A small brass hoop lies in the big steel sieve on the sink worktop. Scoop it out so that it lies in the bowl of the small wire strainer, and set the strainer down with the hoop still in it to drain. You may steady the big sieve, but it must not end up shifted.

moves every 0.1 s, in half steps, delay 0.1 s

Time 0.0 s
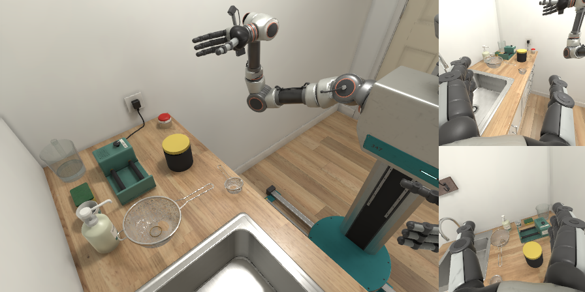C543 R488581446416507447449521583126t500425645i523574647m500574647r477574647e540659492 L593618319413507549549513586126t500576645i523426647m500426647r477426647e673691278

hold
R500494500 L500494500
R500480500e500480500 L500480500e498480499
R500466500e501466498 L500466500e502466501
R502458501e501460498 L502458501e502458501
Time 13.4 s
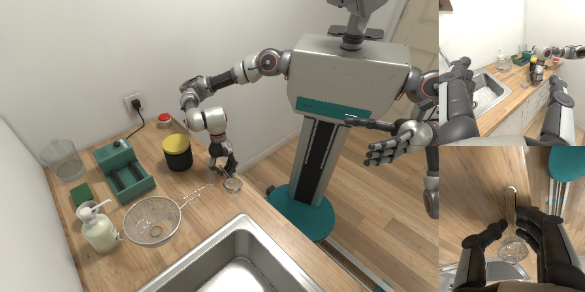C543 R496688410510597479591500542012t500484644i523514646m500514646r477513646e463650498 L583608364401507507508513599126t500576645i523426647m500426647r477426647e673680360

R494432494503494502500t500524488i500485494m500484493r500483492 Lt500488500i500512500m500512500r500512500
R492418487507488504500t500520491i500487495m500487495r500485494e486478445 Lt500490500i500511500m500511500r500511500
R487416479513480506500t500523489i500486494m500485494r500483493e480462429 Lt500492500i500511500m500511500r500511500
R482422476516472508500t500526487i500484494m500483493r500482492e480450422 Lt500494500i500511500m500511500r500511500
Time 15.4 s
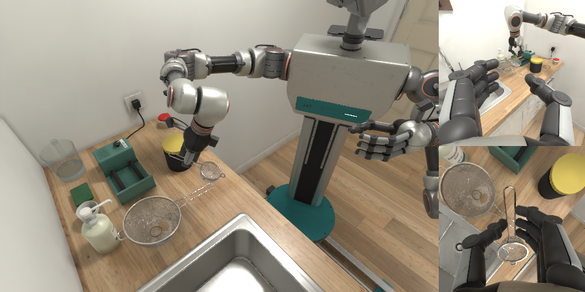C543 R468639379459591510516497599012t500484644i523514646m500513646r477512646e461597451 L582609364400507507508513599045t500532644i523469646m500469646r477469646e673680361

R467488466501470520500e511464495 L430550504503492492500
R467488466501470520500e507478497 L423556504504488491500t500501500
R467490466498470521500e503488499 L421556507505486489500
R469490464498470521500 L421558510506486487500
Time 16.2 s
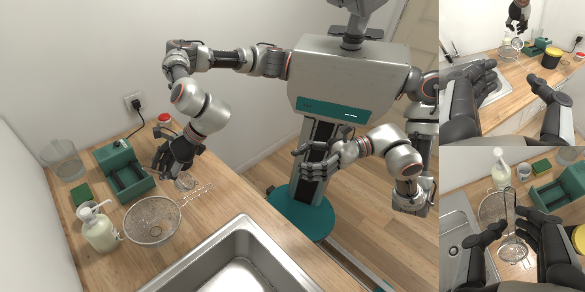C543 R453633363434574485472494596012t500484644i523514646m500513646r477512646e464588450 L549633367403523491492506599050t500535645i523467647m500467647r477467647e655688370

R462498463492470519500 L421554524506484487500e435510536
R464500461491470520500 L422554527504484486500e434508540
R462504460489470519500 L422554527504484486500e435506543
R460506459489470517500 L424552531506484487500e438504545
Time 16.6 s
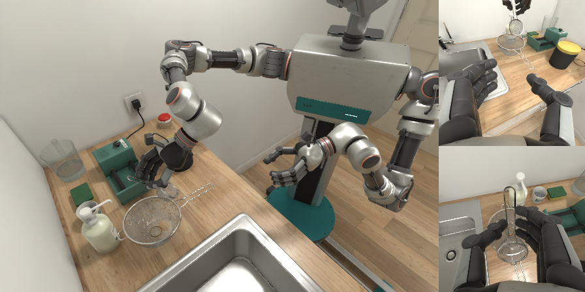C543 R444633354429562466452493588012t500484644i523514646m500513646r477512646e462590453 L531645372408533480480503598050t500535645i523467647m500467647r477467647e640690378

R461512462488472514500 L429548534506486487500e453484502
R464514464488474514500t500529485i500482492m500482492 L433540535505490489500e477426402
R464522461487474515500 L434542533504490491500e476364342
R460538456486470514500 L432552529506488492500e453340365
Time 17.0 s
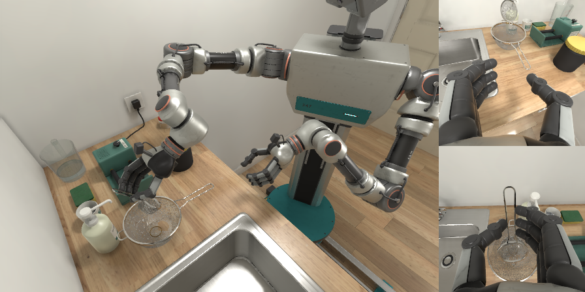C543 R435634345431550448436492577012t500484644i523514646m500513646r477512646e460594456 L515655380413541473471501596050t500535645i523467647m500467647r477467647e630684374

R462552463486470514500 L429556530506490492500e432358423
R470564480485474512500 L427554533504494491500e424388470
R487554491488480507500 L435548529e433418496
R497526498493490503500 L447540518e448442506
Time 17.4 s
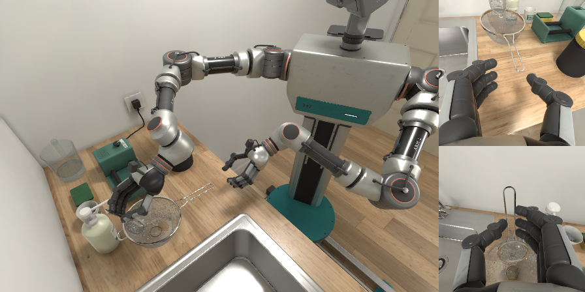C543 R428646337439538431423491564012t500484644i523514646m500513646r477512646e458602458 L500667387417546468464500593050t500535645i523467647m500467647r477467647e617655355

Rt500527486i500484492m500483492r500481491 L467526507501500498500e467464507
Rt500521490i500487494m500486494r500484493 L487510501e486484503
Rt500520492i500488495m500487495r500485494 Le497496501
Rt500520491 L500500500
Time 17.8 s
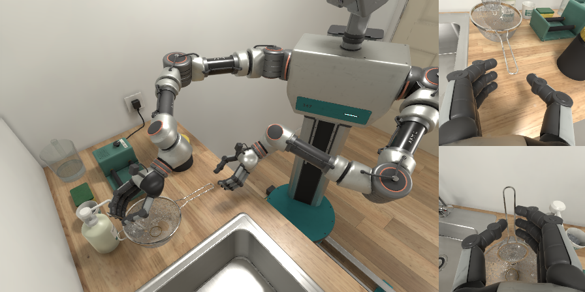C543 R428647337440537429422492562012t500483644i523514646m500513646r477512646e457604459 L494672388418547468464500593050t500535645i523467647m500467647r477467647e609647357

hold
R505510503 L489506495
R515524510501500496500 L470518484
R515536513 L458526479
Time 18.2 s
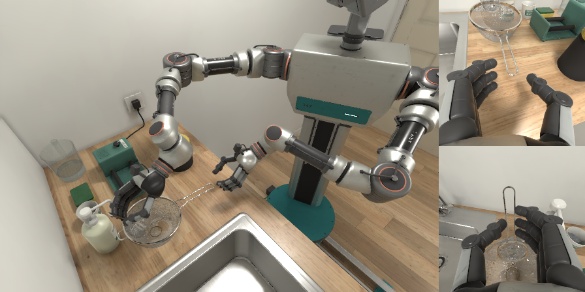C543 R429649338440537429422492562012t500483645i523514646m500513646r477512646e457604460 L492673388418547468464500593050t500535645i523467647m500467647r477467647e609647357

R510542514499500497500 L461524483500502500500
R507540512 L468520486
R506534509 L475514490
R507524507 L483508493
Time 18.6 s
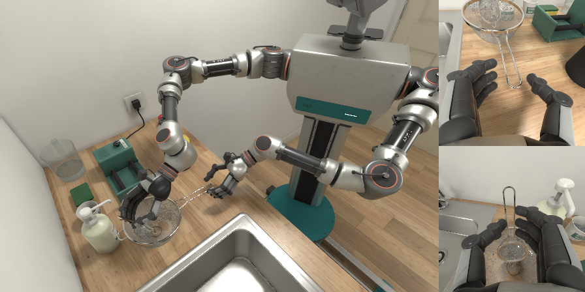C543 R431658340441538429421494562012t500483645i523514646m500513646r477512646e457608461 L484678384417547469465500594050t500535645i523467647m500467647r477467647e605647360

R504516505
R501508503
hold
hold
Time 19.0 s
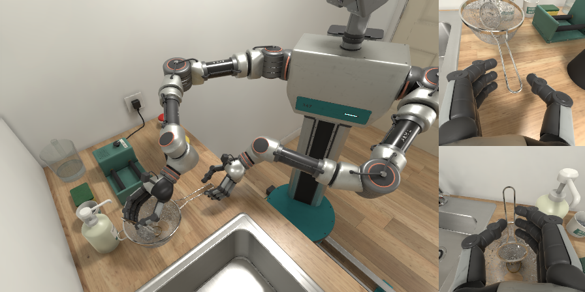C543 R432661341441538429421494562012t500483645i523514646m500513646r477512646e457610461 L482679383417547469465500594050t500535645i523467647m500467647r477467647e604647361

hold
R502504501503498499500 L500502500
R502508504 L500504500
hold
R501502503
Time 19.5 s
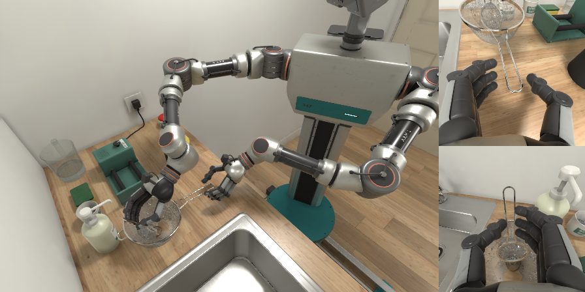C543 R432662342442539429421494561012t500483645i523514646m500513646r477512646e456610462 L482679383417547469465500594050t500535645i523467647m500467647r477467647e604647361

hold
hold
Lt500490500m500508500
Lt500479500m500512501
Lt500473495m500519495
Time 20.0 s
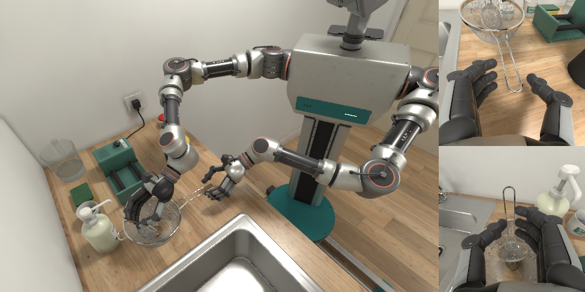C543 R432662342442539429421494561012t500483645i523514646m500513646r477512646e456610462 L482679383417547469465500594048t500534645i523467647m500468647r477467647e604647361

Lt500474493m500519494
Lt500474490m500518494
Lt500473487m500518494
L499500502t500473486
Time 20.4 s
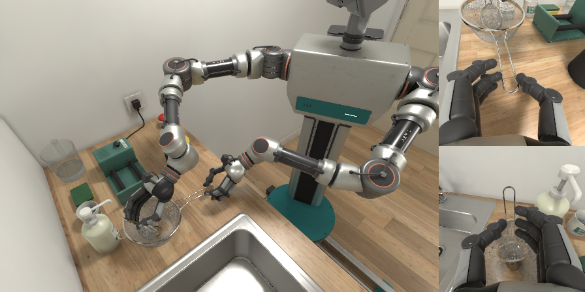C543 R432662342442539429421494561012t500483645i523514646m500513646r477512646e456610462 L482679383417547469465500594022t500515644i523467647m500476646r477467647e604647361

Lt500472484
Lt500473483
Rt500524489i500487495m500486494r500484493 L500500500t500474483
Rt500527487i500485494m500484493r500482492 Lt500475483
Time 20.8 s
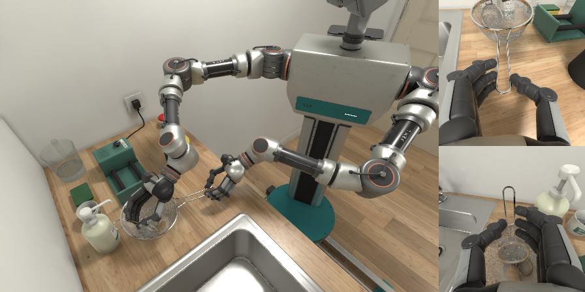C543 R432662342442539429421493561012t500483645i523514646m500513646r477512646e456610462 L482679383417547469465500594020t500504640i523467647m500466648r477467647e604647362

Rt500530484i500483493m500482492r500481491
Ri500484493 Lt500512506i500503500m500508499r500503500
R502494501 Li500508500m500502499r500508500
R503488502 Li500512500m500501499r500512500
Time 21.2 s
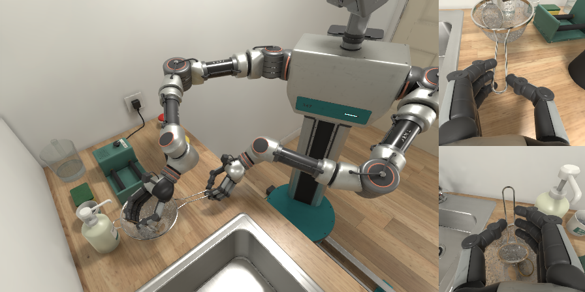C543 R432662342442539429421493561012t500483645i523513646m500512646r477512646e456610462 L482679383418547468464501593021t500500639i523467647m500462648r477467647e604647362

R502488504t500525488i500487495m500485494r500483492 Li500512500r500512500
R502490504t500521491i500489496m500488495r500486494 Lt500507501i500504500m500501500r500504500
Lt500494495i500503498m500510498r500503498
Lt500505500i500502500m500502500r500502500
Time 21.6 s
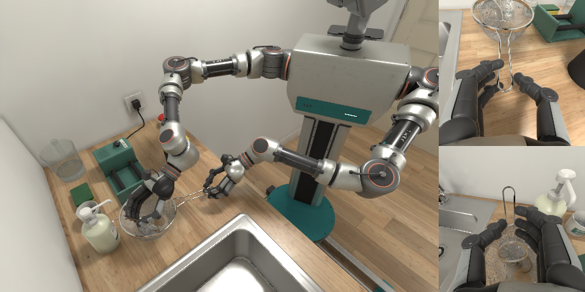C543 R433659343442539428421493561012t500483645i523513646m500512646r477511646e456609463 L482679383417547469465500594031t500512645i523479647m500463647r477479647e604647361

Li500505500m500506500r500505500
Li500503501m500499500r500503501
Lt500502501i500501500m500501500r500501500
Lt500489496i500505498m500507499r500505498
